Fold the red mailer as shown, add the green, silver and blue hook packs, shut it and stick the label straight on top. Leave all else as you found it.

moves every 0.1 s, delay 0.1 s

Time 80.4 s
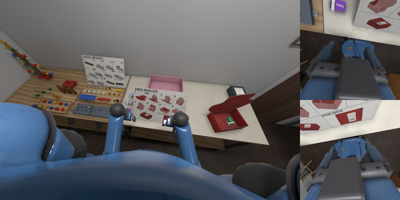C557 R537674309498598520599505484091e561652229 L460674322503598518599500484094e450651239

B503556488
B503554489
B503552489
B503550489
B502548489
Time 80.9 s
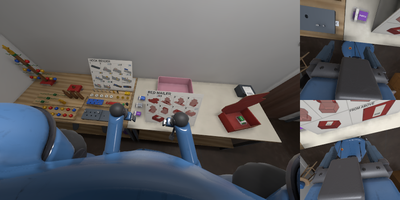C557 R537674309498598520599505484091e561652229 L460674322503598518599500484094e449651239

B502546490
B503544491
B503541492
B502538492
B501535493
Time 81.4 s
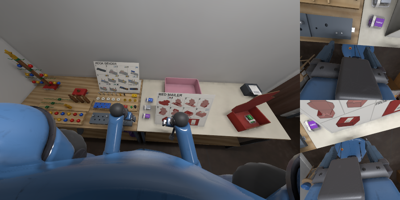C557 R537674309498598519599505484091e558652229 L460674322503598518599500484094e447651240

B501532493
B502529494
B502526494
B501523495
B501520496
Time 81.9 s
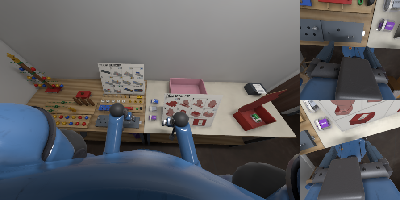C557 R537674309498598520599505484091e559652229 L460674322503598518599500484094e448651240

B501516497
B501513497
B500509498
B500506499
hold
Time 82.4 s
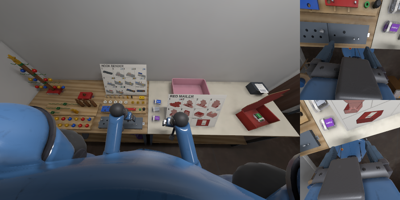C557 R537674309498598520599505484091e558652229 L460674322503598518599500484094e447651240

hold
hold
L508500507
L517501516501500500500
L525502525
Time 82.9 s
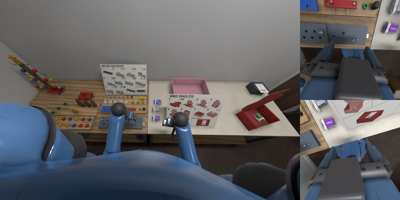C557 R537674309498598520599505484091e558652229 L464674325503598519599500484094e446652244

L532502531500499499500
L536502533499499499500
L536502533498499499500
L535502533498499499500
L535502534497500500500
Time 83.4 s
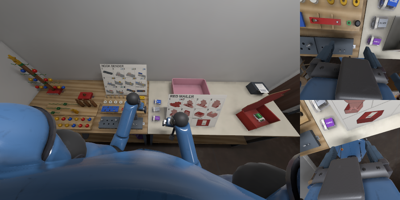C557 R537674309498598520599505484091e558652229 L483676343503599516599499486094e453651266

L535502533496500501500
L536502533495499501500
L536502533494499501500
L535503533494499501500
L534509532495499501500
